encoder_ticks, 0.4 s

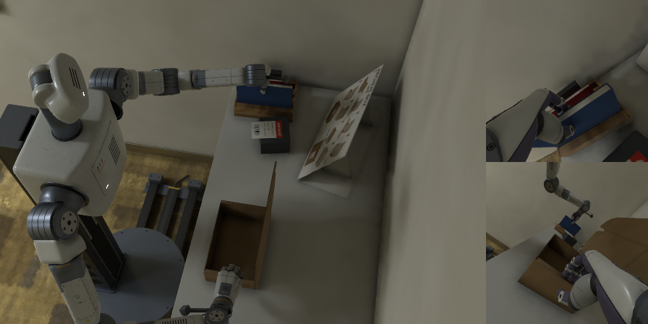R joints 23 37 -37 80 107 -67 -88, 473 -137 87, 1 43 -90, -1 90 43, 25, tips 15 26 124, 21 67 125, 4 66 125, -12 67 122, -28 69 109. L joints 11 42 5 90 3 -100 80, 458 593 154, 0 0 -100, 4 -100 0, 10, tips 15 -33 124, 23 -58 125, 6 -58 125, -10 -40 58, -21 -39 53. Torso joints 770. Camera 686 -720 1793, -13 51 -85, 98 20 -3
2305,2470,1630,2963,3260,1291,1049,25,15,26,124,21,67,125,4,66,125,-12,67,122,-28,69,109,2170,2527,2099,3071,2088,908,2962,10,15,-33,124,23,-58,125,6,-58,125,-10,-40,58,-21,-39,53,770

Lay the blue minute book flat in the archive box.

2308,2466,1622,2951,3249,1291,1050,24,15,26,124,21,67,125,3,64,126,-12,67,121,-28,69,109,2189,2541,2107,3098,2096,865,2944,0,17,-53,116,22,-48,121,5,-49,120,-11,-42,57,-21,-41,52,769
